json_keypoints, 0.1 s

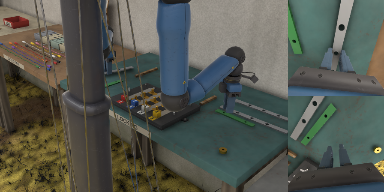R 401 -238 91, -1 0 -100, -56 -83 0, 21. L 383 542 24, 0 0 -100, 20 98 0, 24. Base. Camera -710 -920 769, 61 65 -44, 73 -68 0
{"right": {"points": [401.5, -238.0, 210.5, 412.4, -221.1, 90.4, 389.3, -255.2, 90.6]}, "left": {"points": [383.8, 541.2, 144.4, 387.7, 563.2, 24.5, 379.0, 520.1, 24.3]}, "base": [0.0, 0.0, 0.000]}

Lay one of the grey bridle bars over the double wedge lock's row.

{"right": {"points": [401.3, -238.7, 210.7, 412.3, -221.8, 90.6, 389.1, -255.9, 90.7]}, "left": {"points": [382.6, 536.4, 179.0, 384.2, 546.7, 59.1, 380.1, 527.0, 59.0]}, "base": [0.1, -0.1, 0.000]}
